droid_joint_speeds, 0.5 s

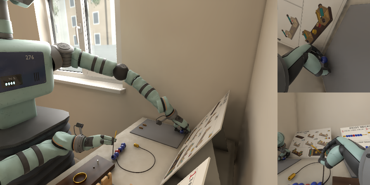R joints 24 15 -69 97 -49 -69 159, 420 80 895, 64 67 -39, 75 -41 53, 0, tips 15 32 90, 16 42 92, 5 37 53. L joints 67 44 -93 46 57 -34 47, 654 396 806, 6 42 -91, -99 14 0, 9, tips 14 -24 91, 14 -55 92, 5 -36 63. Torso joints 291. Base. Camera 686 -384 1242, -33 91 -27, 94 34 0

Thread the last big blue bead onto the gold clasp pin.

[0.00, 0.00, 0.00, 0.00, 0.00, 0.00, 0.00, 1.00, 0.000, 0.000, 0.000, 0.000, 0.000, 0.000, 0.000, 0.000, 0.000, 0.05, 0.15, 0.04, 0.29, -0.03, -0.16, 0.15, 1.00, 0.003, -0.007, -0.005, 0.002, 0.008, -0.005, 0.000, 0.000, -0.009, 0.000, 0.000, 0.000, 0.000]
